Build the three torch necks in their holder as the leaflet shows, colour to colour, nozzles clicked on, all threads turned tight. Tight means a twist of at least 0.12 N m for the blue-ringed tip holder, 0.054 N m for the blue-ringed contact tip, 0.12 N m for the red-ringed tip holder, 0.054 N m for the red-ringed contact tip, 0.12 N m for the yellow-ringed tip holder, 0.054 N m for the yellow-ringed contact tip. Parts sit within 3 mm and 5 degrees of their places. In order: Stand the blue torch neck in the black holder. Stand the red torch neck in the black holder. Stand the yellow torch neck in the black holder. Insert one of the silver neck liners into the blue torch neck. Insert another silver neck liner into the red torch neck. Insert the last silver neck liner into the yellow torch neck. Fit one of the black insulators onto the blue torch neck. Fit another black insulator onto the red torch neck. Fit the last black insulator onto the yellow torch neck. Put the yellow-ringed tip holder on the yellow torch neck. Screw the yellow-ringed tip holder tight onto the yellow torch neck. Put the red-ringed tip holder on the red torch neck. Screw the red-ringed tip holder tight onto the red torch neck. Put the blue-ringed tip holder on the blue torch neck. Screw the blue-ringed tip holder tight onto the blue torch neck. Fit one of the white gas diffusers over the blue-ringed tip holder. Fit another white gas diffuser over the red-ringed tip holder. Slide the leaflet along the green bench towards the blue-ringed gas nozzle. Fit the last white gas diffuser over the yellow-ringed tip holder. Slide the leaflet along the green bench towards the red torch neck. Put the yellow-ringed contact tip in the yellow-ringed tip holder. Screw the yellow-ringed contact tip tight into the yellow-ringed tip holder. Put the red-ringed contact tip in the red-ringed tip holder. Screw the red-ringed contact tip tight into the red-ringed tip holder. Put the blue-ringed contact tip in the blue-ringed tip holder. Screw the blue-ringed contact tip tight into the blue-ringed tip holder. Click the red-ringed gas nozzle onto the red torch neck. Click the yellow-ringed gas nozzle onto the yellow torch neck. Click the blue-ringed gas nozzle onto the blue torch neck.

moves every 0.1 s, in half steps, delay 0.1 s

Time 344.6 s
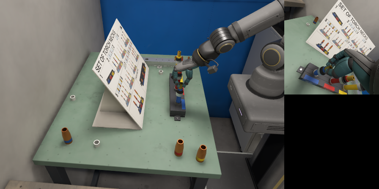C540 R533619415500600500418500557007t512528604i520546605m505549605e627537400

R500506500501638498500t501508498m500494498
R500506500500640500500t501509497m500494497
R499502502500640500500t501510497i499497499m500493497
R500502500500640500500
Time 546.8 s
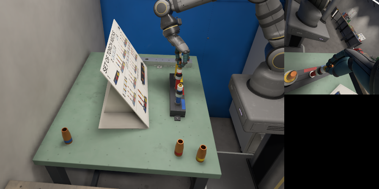C540 R535611438500600500530500405002t513532604i520546605m505546605e593539441

R502498501500640500500t501510497
R502498501498640499500
R502498501498640499500
R502498501499640502500m500494498
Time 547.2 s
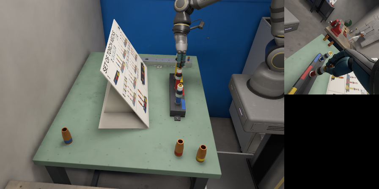C540 R535611438501600500452500412001t512532604i521545605m505547605e608532437

R502498501499640502500
R502500501499640502500
R500500500500640500500
R500498500499630502500e569504435
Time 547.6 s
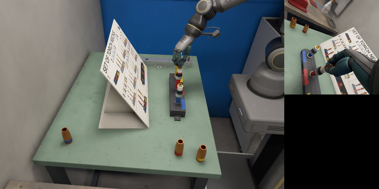C540 R535611438501600500407501464001t512532604i521545605m505546606e625530428

R498498499501620503500
R496496498501614503500
R496496495502616501500
R496496498502622501500e476550343
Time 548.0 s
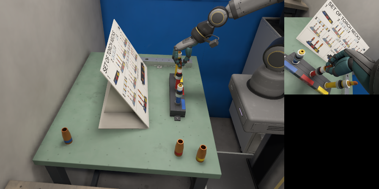C540 R535610437500600499408500539001t512532604i521546605m505546606e630532414

R498500499503630499500
R497504501501636498500
R497506501501640498500
R496506503500640500500
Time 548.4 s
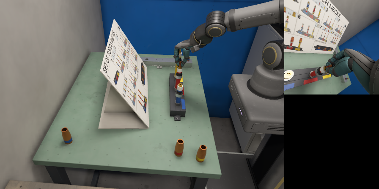C540 R535610437500600500461500592001t512532604i521546605m505546606e621545388

R499504502500640500500
R499502502500640500500
R499500502500640500500
R496500503500630500500
